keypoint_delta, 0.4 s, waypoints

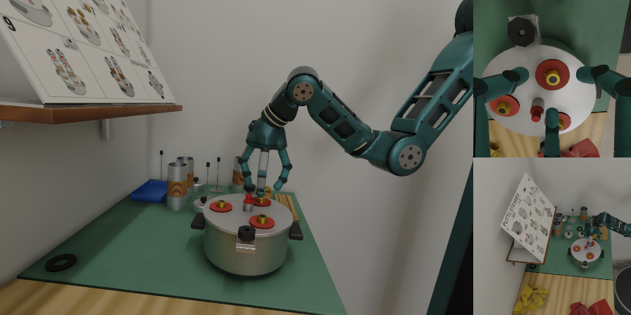R 75 190 550, 0 100 0, 77 0 -64, 64, tips 0 -39 152, 35 20 152, -35 20 152. Base. Camera 341, 2 22 97, 100 -7 0

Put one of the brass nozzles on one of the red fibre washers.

R505490520497500503503500497t500497500i502501500m498501500 B501500500
